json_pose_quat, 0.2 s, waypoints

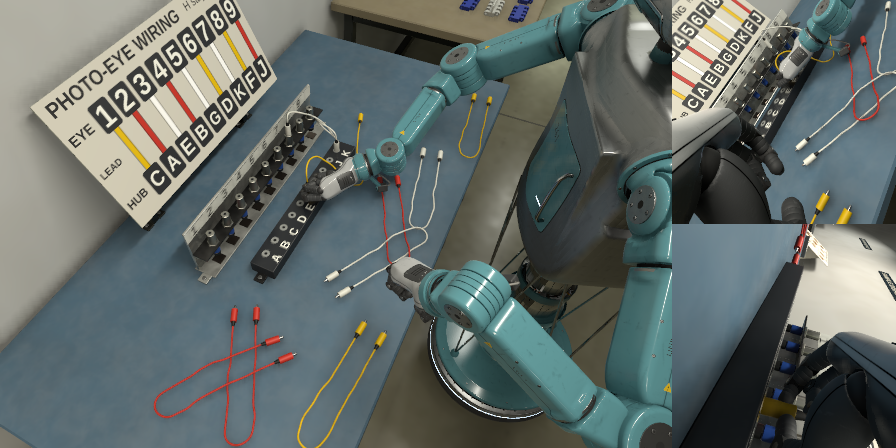R 647 -30 47, 85 -27 -45, 37 91 17, 0, tips 12 36 105, 19 57 108, 6 45 63. L 391 322 193, 0 0 -100, -70 71 0, 14, tips 17 -26 107, 17 -68 107, 6 -43 75. Base. Camera 455 705 909, 9 -59 -80, -99 -15 0
{"right": {"position": [0.647, -0.030, 0.047], "rotation": [0.525, 0.207, 0.825, -0.031], "gripper": 0.000, "thumb": [0.012, 0.036, 0.105], "index": [0.019, 0.057, 0.108], "middle": [0.006, 0.045, 0.063]}, "left": {"position": [0.391, 0.322, 0.193], "rotation": [0.000, -0.378, 0.926, 0.000], "gripper": 0.014, "thumb": [0.017, -0.026, 0.107], "index": [0.017, -0.068, 0.107], "middle": [0.006, -0.043, 0.075]}, "base": [0.000, 0.000, 0.000]}

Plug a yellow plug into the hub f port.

{"right": {"position": [0.646, -0.030, 0.048], "rotation": [0.526, 0.206, 0.825, -0.033], "thumb": [0.018, 0.054, 0.094], "index": [0.022, 0.037, 0.094]}, "left": {"position": [0.392, 0.322, 0.193], "middle": [0.006, -0.043, 0.074]}}
